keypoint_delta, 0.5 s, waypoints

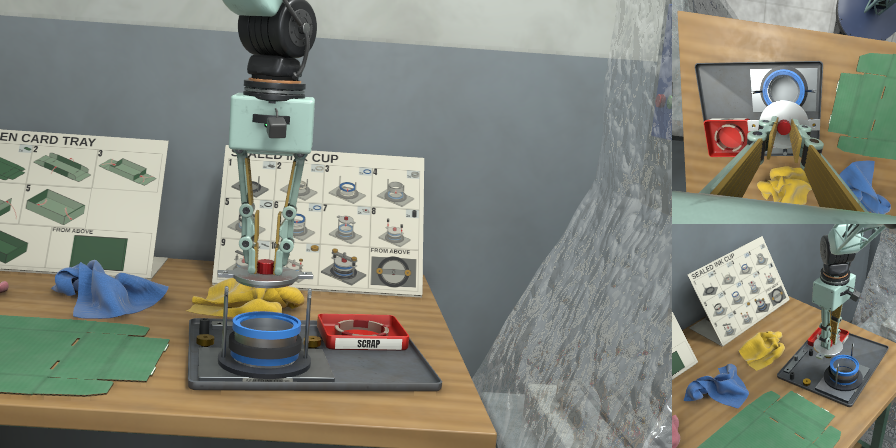R -85 294 1268, 0 100 1, -100 0 0, 25. Camera 451, 1 18 98, 100 -7 0

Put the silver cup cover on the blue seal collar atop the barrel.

R511486438490500497506499497
